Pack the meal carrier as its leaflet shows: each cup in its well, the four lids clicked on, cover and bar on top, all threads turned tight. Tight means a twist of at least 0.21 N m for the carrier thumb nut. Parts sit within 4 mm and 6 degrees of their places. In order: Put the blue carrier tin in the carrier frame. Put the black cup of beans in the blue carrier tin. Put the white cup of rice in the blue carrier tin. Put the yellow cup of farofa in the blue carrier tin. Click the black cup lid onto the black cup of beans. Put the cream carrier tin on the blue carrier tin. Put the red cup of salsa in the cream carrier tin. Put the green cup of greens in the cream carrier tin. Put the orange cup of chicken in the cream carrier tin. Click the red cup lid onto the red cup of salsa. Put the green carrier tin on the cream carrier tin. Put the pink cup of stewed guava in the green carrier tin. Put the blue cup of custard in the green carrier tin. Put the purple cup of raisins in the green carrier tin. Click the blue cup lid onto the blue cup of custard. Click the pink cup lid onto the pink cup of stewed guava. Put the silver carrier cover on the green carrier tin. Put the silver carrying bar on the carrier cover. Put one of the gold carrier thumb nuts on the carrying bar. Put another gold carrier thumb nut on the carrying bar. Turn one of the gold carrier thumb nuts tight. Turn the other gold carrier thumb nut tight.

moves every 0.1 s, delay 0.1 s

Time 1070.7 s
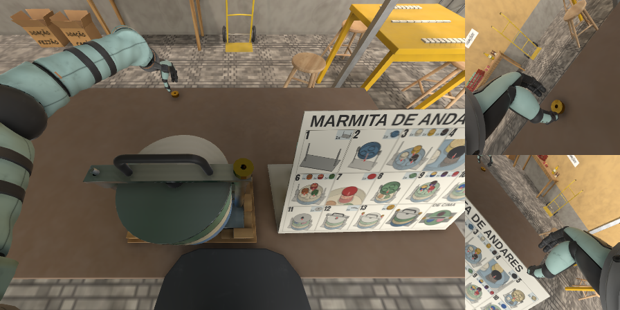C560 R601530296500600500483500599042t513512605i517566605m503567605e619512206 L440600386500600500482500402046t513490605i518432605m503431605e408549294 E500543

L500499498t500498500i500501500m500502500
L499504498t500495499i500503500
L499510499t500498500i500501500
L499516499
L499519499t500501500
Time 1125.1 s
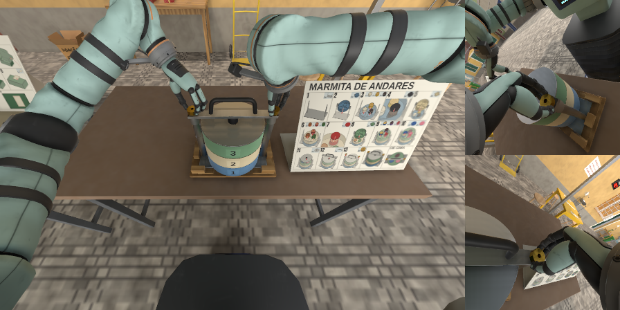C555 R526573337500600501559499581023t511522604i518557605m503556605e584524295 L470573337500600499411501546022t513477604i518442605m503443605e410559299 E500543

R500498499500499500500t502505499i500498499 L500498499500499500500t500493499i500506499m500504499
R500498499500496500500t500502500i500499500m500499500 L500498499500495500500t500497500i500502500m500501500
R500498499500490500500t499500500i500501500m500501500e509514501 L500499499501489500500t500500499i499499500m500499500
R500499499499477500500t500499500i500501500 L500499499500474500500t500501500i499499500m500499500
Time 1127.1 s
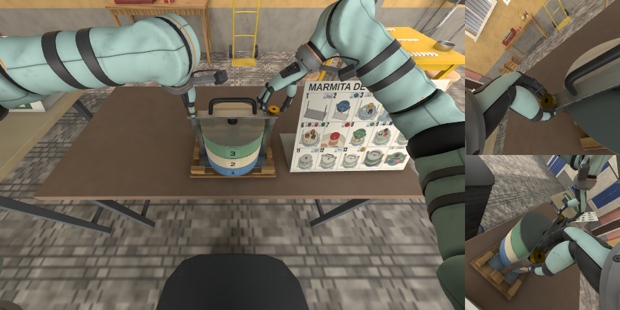C555 R526573338500600500402500481034t513516605i518562605m503563605e593559295 L470574337500600499540499408033t513484604i518437606m504438606e407532296 E500543

R499498499501491499500
R499498498
R500499498500500499500
R500499499500500500500
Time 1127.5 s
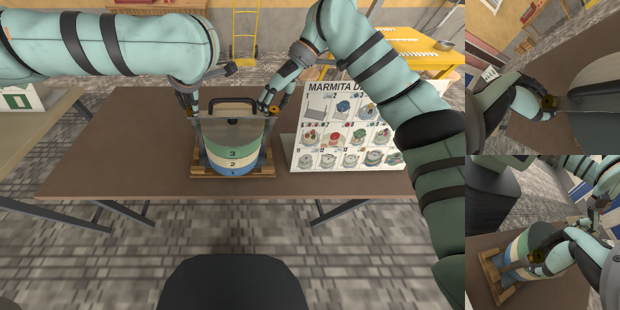C555 R526573338500600501410501457034t513516605i518562605m503563605e588557298 L470573338499600500560500420033t513484604i518437606m504438606e413525296 E500543

hold
hold
hold
R500498498500501500500t500506500i500495500m500495500 L501498499500501499500t500495501i500506500m500506500
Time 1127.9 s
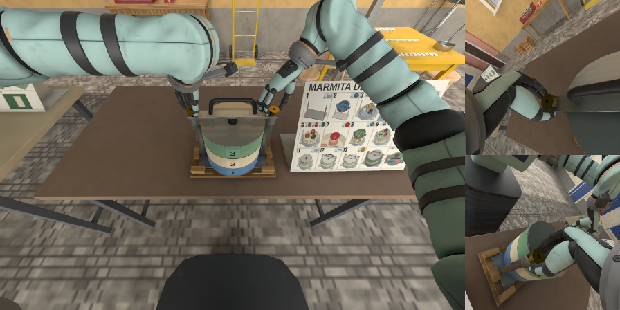C555 R526573338500600500410500457034t513516605i518562605m503563605e588557298 L470573338499600500560500420033t513484604i518437606m504438606e413525296 E500543

R500498498500503500500 L501498499500502499500e497509502
R500499498500506500500i500495500m500495500 L500499499500506500500t500495500
R500499498500512500500t500507498i500497499m500498499 L500499499500512500500t500493498i500505499m500502499
R500499498500527499500t501513497i500493498m500497499e514510492 L500499498500524499500t500488497i500508498m500503499
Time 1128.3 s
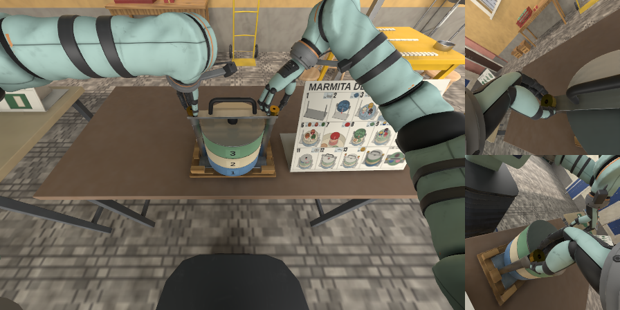C555 R526573337500600500407500464025t512520605i518558605m503558605e589557297 L470573338500600500554500416025t513480605i518442606m504443606e412527296 E500543

R500499499500541499500t502515496i499492498 L499499498500535499500t500489497i500507498
R499498499500547500500m501497499 L498499498501539500500m500504499
R499498498500548500500i499490498m501495499 L498499499501539500500t499492498m500503499
R499498498501546500500t503512497i500491498m500496499 L499499499500538500500t499494499i499505499
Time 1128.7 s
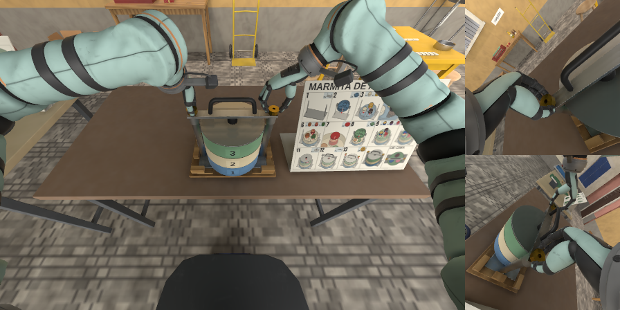C555 R526573337501600500403501525022t511523604i518558605m503557605e598559292 L470573337500600500505500400022t514478604i518443605m503443605e401540294 E500543

R499498499501543500500t504511497i500492498e510490493 L499499499500538499500e485532491
R500498499501540500500t504509498i499493498m500497499 L498499499500538499500t498494499m500502499
R500499499500538500500t503508499i499495499m500498500 L498499499500538500500t498495499i500504499
R499498499500537500500t502506499i499495499m500499500 L499499499500538500500t498496499m500501500e500524498
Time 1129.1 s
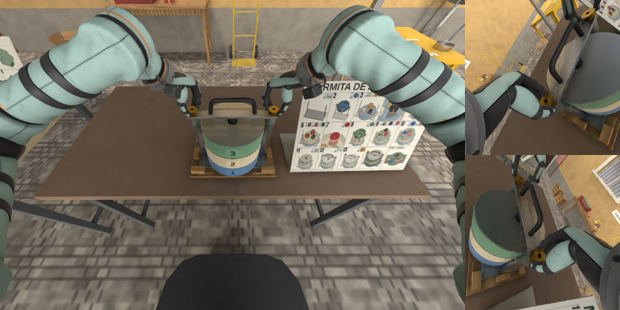C555 R526573338501600500437501578022t513522604i518558605m503557605e604554288 L470573338500600499450500414023t514479604i518443606m503443605e394553290 E500543

R500498499500537500500i500495499 L499499500500540499500t497497499i500504499
R500499499501536500500t501504499i500496499m500499499 L499499500500543499500
R499498498501537500500t501503499i500497499m500500499 L500499499500546500500
R499498499500538500500t501502500 L500499500500548500500m500502499
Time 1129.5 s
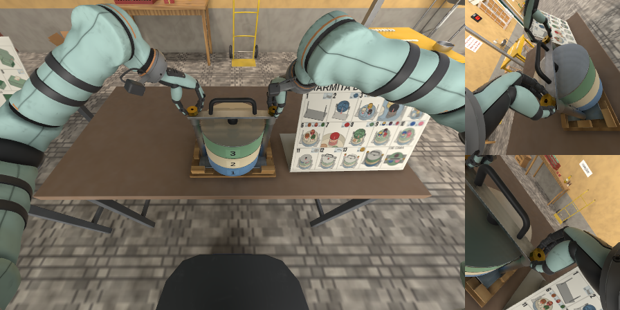C555 R526573338500600500488500599023t513522604i518558605m503557605e600544291 L470573338500600500408500460023t514479604i518442606m503443606e395561291 E500543

R500498499500538500500t501503499i499495499 L500498500500549499500t498495499i500505499m501503499e528501517
R500498499500540500500t502508498i499494499m501498500 L500498499500550500500t498494499i500506499
R499498499500539499500t502510498i499492499m501497500 L500499499500547500500t498493499
R500497499500525499500t502512497i499492498 L500498499500529500500
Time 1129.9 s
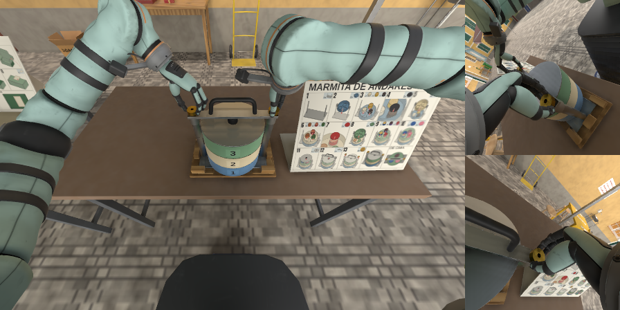C555 R526573338500600500546500589023t513522604i518557605m503556605e589531295 L470573338501600500406501533023t513478604i518443606m504443605e406561297 E500543

R500497499500509500500t502511497 Lt499495499m500503499
Rt502509498i500495499m500499500 L501498499t499497499i499505499m500502499
Rt502507498i500496499m500500499 Lt499498499i499504499
Rt502506499i500497500 Li499503499
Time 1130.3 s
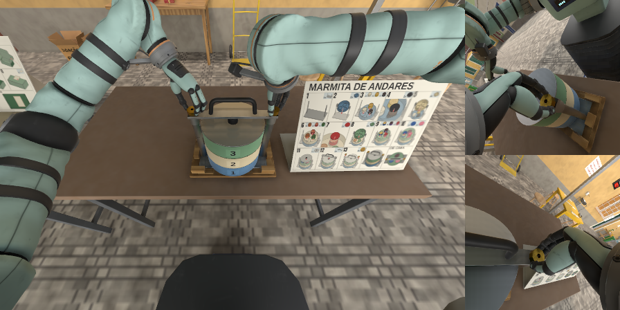C555 R526573338500600500559500581023t513522604i518557605m504556605e584524295 L470573338501600500412501548023t513479604i518443606m504443605e410558299 E500543

Rt502505499
R500498499 Lt499494499i500505499m500503499
Lt500491499i500507499m500504499
Lt500490498i499508498
Rm500500501 Lt500491498
Rt501504500 Lt499494498i499506498m500503499
Ri500497499 Lt499496499i500504499m500502499
R500498499500498500500t501502500i500499500 L500498499500498500500t500498500i500502500m500501500
R500499499500495500500t500500499i500501500m500500499 L500498499500495500500t500499500i500501500m501500500
R500499499500485500500t500499499m500501499e513520501 L500499499500483500500t500501500i500499500m500499500
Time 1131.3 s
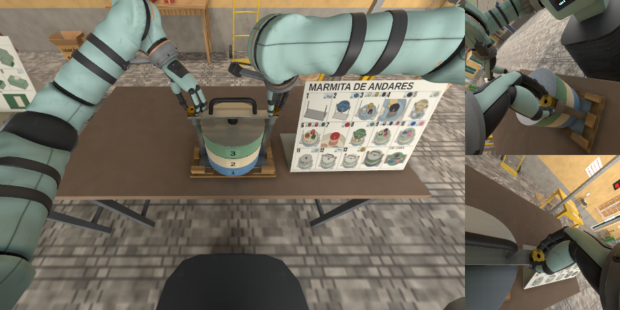C555 R526573338500600500558500582024t513521605i518558606m504557605e584525295 L470573338500600500412501547024t513479604i518443606m504443605e410558299 E500543

R500499499500470500500t500498500i500502500m500502500 L500499499500464500500t500501500i500499500m500498500
R500499499500462501500t500498500i500502500m500503500 L500499499500453500500t500502500i500498500m500498500e475512485
R500498499500460501500t500497500i500503500m500503500 L500498499500450500500t500503500i499498500m500497500
R501499499500462500500t500497500i500504500m500503500 L500498499500450500500t500504500i499496500m500497500
